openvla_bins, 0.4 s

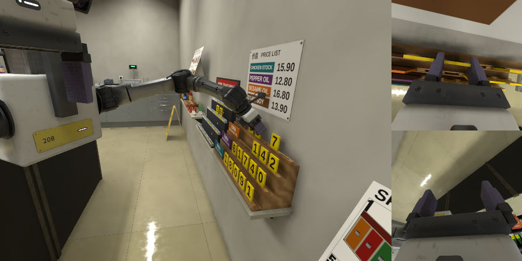R -176 -35 202, -2 95 31, -38 28 -88, 94. L 264 -11 787, 65 68 35, 17 31 -93, 50. Base. Camera 454, 2 -95 -31

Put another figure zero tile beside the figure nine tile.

128 128 128 128 128 128 255 128 128 128 128 128 128 104 128 128 128
